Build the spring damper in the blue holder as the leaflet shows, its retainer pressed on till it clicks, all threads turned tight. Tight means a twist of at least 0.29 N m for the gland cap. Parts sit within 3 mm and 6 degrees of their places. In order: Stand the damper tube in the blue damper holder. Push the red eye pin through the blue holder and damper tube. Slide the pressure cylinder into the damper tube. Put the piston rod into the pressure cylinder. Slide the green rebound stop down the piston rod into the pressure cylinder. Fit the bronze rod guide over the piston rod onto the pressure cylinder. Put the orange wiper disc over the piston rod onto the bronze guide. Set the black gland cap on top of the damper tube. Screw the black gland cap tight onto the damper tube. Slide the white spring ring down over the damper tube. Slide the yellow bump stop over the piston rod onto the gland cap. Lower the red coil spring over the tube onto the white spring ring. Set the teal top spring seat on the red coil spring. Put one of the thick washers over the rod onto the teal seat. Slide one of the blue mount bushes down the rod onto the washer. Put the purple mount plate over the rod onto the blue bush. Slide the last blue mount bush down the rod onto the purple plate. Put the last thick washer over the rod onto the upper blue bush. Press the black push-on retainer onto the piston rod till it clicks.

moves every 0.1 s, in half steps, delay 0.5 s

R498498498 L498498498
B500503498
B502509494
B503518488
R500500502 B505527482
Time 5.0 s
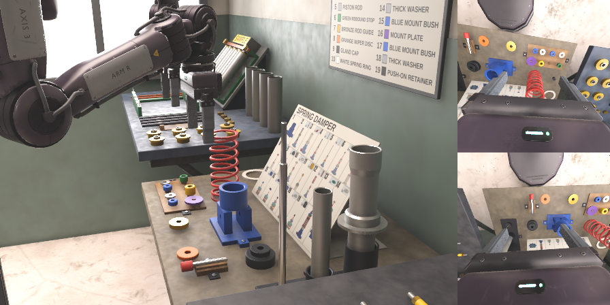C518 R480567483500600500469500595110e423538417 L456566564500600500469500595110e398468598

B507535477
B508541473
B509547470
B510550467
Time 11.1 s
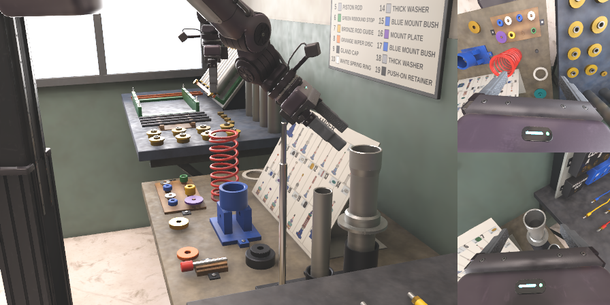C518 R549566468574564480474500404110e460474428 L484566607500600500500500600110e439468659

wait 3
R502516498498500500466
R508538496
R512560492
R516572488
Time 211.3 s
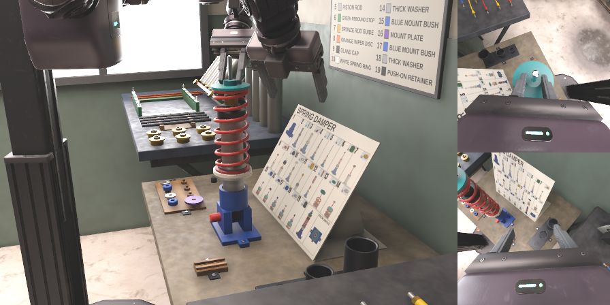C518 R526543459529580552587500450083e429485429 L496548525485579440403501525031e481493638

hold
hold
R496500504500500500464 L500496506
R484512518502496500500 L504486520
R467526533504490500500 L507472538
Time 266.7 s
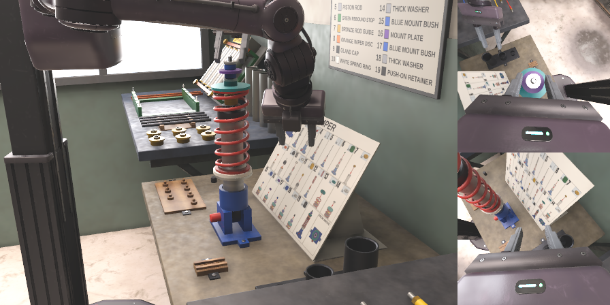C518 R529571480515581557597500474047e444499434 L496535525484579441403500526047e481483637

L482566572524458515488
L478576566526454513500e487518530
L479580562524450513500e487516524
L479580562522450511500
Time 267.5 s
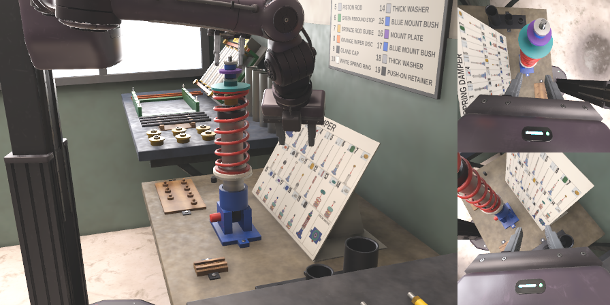C518 R529571480515581557597500474047e444498434 L494546553496590456403486482046e473485654

L479578562516446500500
L479580562514446496500
L478580564512446494500
L478578564510446492500e490534508
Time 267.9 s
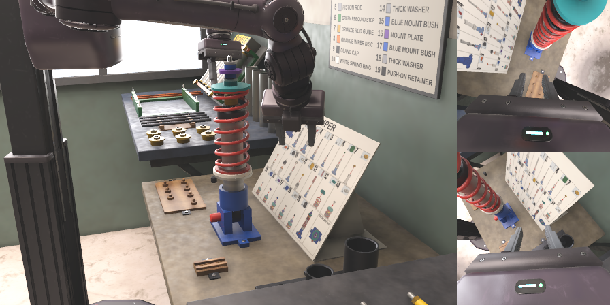C518 R529571480515581557597500474047e444498434 L490564567506595470418488443035e470491659

L476578563508446490500e490532506
L476578563508446490500
L479578562506446488500
L481578560504448484500
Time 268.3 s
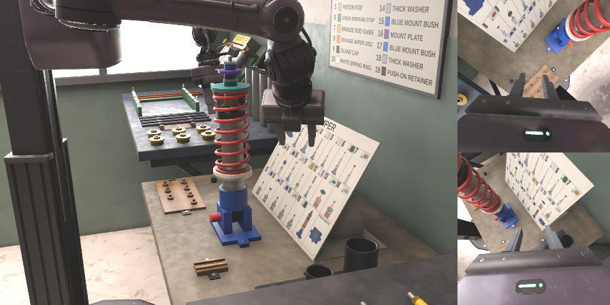C518 R529571480515581557597500474047e444498434 L486583581517598486449497414035e467499662

L483580560504448482500
L483582558502448480500
L489580548500452480500
L495576540500456480500e492542486
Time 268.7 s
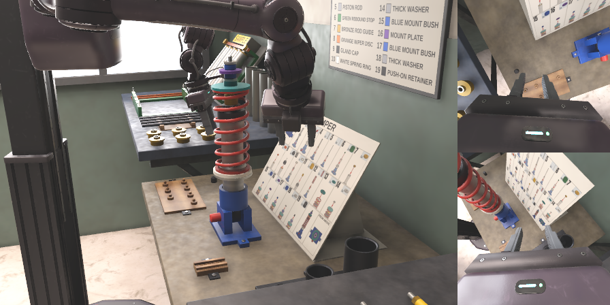C518 R529571480515581557597500474047e444499434 L481600594527596501489504401035e465507664

L499564528500462480500
L502548516498472484500
L502530508498484490500
L500512502
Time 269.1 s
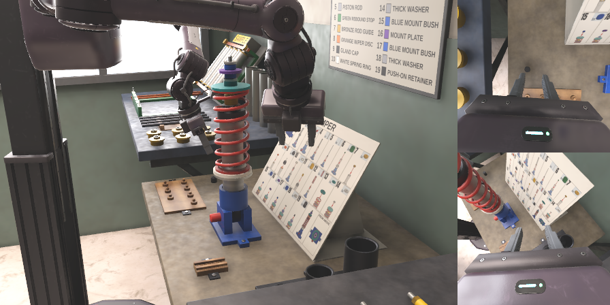C518 R529571480515581557597500474047e444499434 L478619606537591516529505404035e460519664

hold
hold
hold
hold
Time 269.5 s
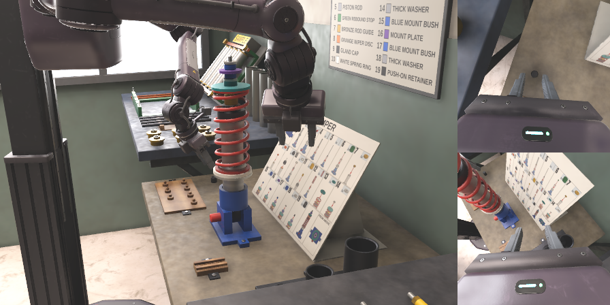C518 R529571480515581557597500474047e444499434 L479630611543587525550500413035e460525661

L504512502
L510526504
L514536504
L512540504
L508534504
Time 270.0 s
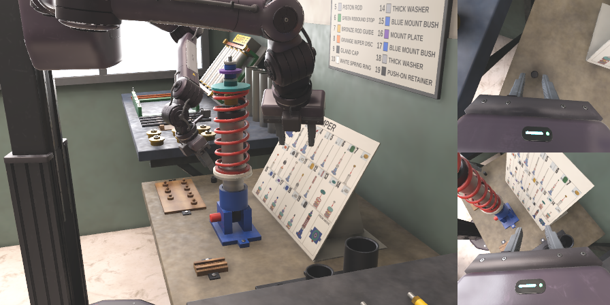C518 R529571480515581557597500474047e444499434 L479631611543587525550500413035e460526660

L504524504
L500512502
hold
hold
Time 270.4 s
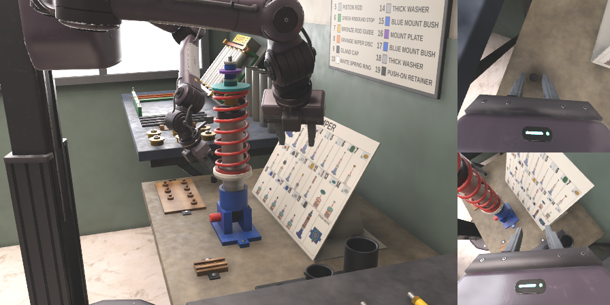C518 R529571480515581557597500474047e444499434 L481638611543587525550500413035e463527656

L498500502500500500474
hold
hold
hold
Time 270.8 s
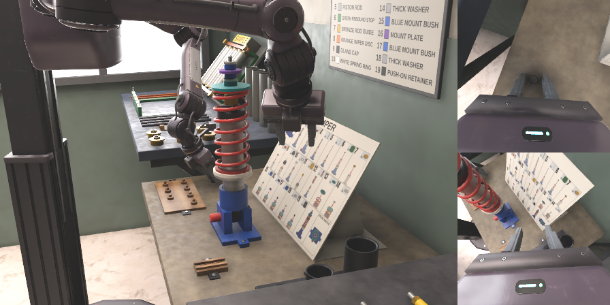C518 R529571480515581557597500474047e444499434 L482642612543587525550500413035e463527655

hold
hold
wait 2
L498476500
L498452498500504500500
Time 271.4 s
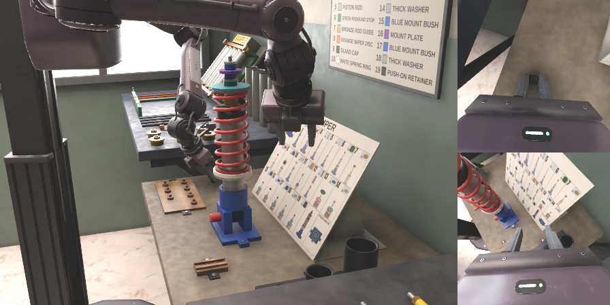C518 R529571480515581557597500474047e444499434 L482642611543587525550500413019e463528655

L502430490500514500500
L505416476500524500500
L507410458500530500500e510460512
L507410446500532500500
L509408442500532500500
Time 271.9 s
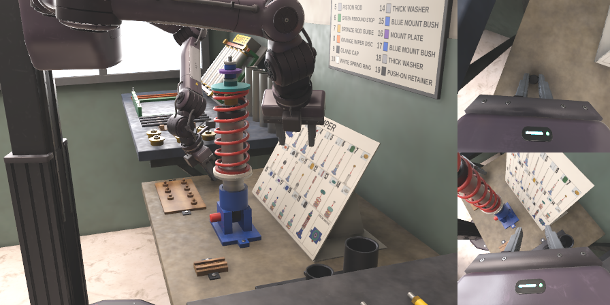C518 R529571480515581557597500474047e444499434 L482637611544587524549500413019e462525657

L509410444500532500500
L511408444502532500500
L509408442502532500500e537472469
L509408440500532500500e547438461
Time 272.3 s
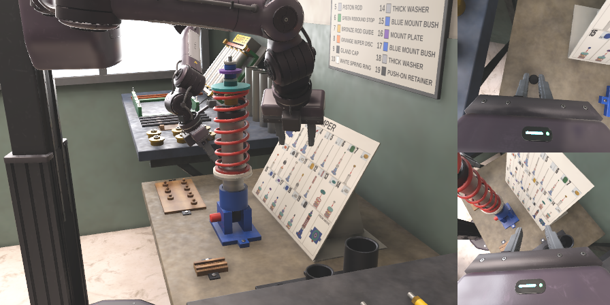C518 R529571480515581557597500474047e444498434 L484617602548587514529500404019e464517661

L509408442500532500500e547406457
L507408442500532500500e539388459
L507408442500532500500e523386465
L507408442500532500500e507406478
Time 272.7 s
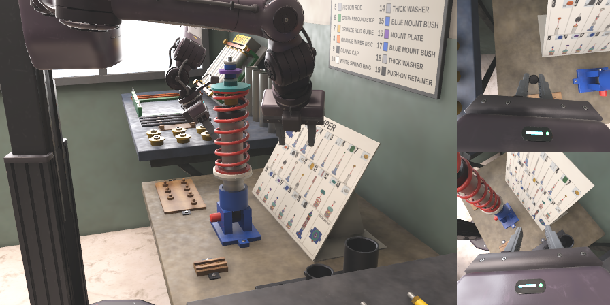C518 R529571480515581557597500474047e444499434 L486597589550587502504500400019e468512658

L505408444500532500500e494426494
L507408444498532500500e486426494
L509408444500532500500e484432496
L507406442500532500500e484446498
